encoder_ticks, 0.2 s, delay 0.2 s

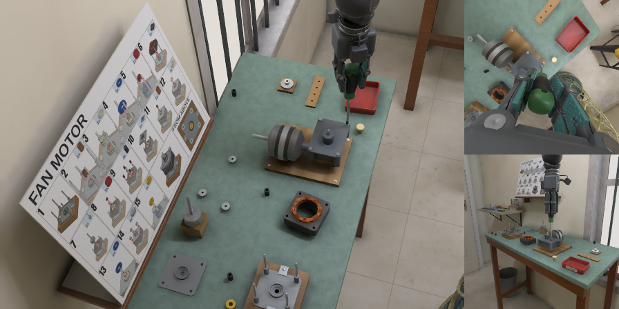R joints 120 46 58 122 -77 -72 -52, 618 -164 245, 0 0 -100, -87 -49 0, 31. Torso joints 718. Camera 446 786 1278, 27 -53 -80, -93 -34 -9
3413,2572,2705,3432,1173,1233,1462,31,718

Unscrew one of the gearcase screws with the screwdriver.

3381,2581,2743,3428,1162,1208,913,20,717
